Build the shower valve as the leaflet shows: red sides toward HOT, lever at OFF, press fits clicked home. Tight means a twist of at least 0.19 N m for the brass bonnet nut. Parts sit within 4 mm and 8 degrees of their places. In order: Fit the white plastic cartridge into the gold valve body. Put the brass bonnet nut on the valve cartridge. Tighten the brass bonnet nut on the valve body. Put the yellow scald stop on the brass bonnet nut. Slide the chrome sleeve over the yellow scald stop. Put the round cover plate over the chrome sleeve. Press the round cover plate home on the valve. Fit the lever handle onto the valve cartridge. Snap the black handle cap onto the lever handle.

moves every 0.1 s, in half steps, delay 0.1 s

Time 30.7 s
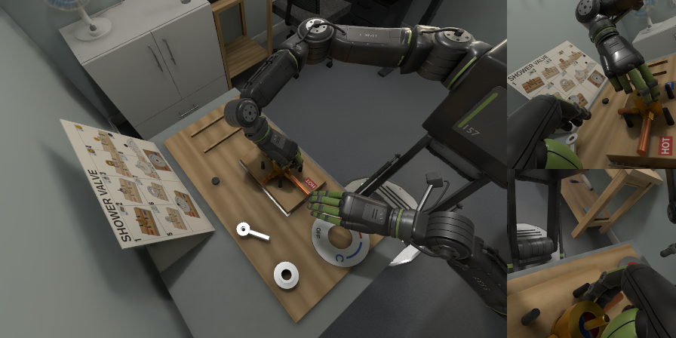C562 R511662337500600501588501452049t515514624i524577625m506578625r491540560l479539555e533609404 L539648297467589531588541475096t515512623i521394624m504394625r487393622l472396602e632651239

R502498501499614502500r499501497l500501498
R502498501499612502500
R502498501500604500500
R502500501500596500500r500501499l500501498
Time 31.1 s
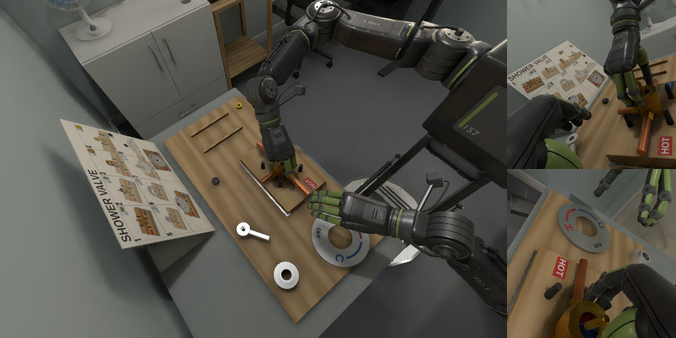C562 R511662337501600502525501403049t515514624i524577625m506578625r490541557l479540553e541608423 L539648297467589531588541475096t515512623i521394624m504394625r487393622l472396602e632651239

R501500503499588502500e532490544
R501498503499582502500
R501500503502578501500r500501499l500501499
R501500503502578501500
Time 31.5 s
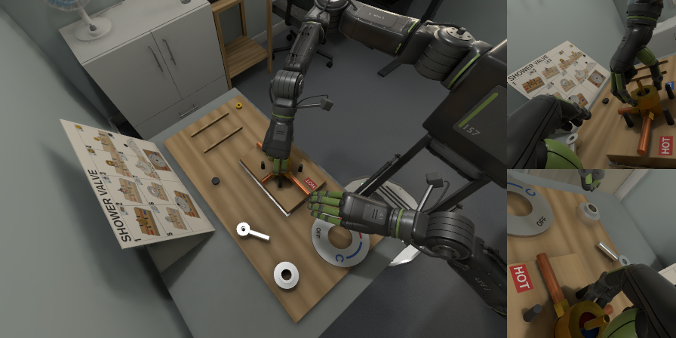C562 R511662336501600501464501407049t515514624i525577625m506578625r490542557l478541551e546607430 L539648297467589531588541475096t515512623i521394624m504394625r487393622l472396602e632651239

R501500503501578503500
R501500503502580501500
R503500503502588501500
R503500503502596501500
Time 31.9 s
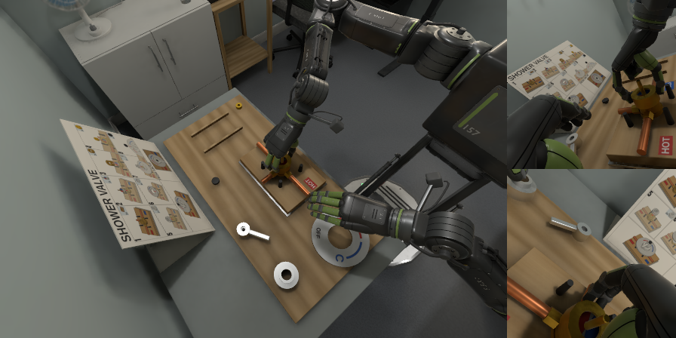C562 R511661336501600500417501444049t515514624i525577625m506578625r490543556l478542551e544606427 L539648297467589531588541475096t515512623i521394624m504394625r487393622l472396602e632651239

R503500503502602501500
R503500505504610499500
R503500503503614499500e454490395
R503500503502616501500
